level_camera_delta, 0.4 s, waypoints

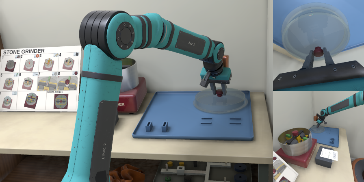R 285 550 1420, 21 89 41, -88 0 47, 31. Camera 1369, -4 34 94, 99 11 0

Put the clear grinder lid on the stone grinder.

R499483500500500500469
